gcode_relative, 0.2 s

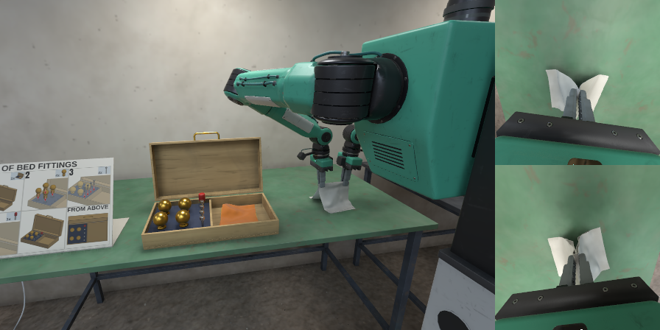R 484 -80 97, 2 9 -100, -100 7 -2, 8. L 492 23 98, 0 -10 -100, 100 -6 0, 6. Base. Camera -374 549 494, 93 -22 -30, -24 -97 -2

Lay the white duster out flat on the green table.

T1 G91 G1 X-1.8 Y1.1 Z21.9 A0.0 B0.0 C0.0 S4.3
T2 G91 G1 X-2.1 Y1.0 Z23.0 A0.0 B0.0 C0.0 S6.8
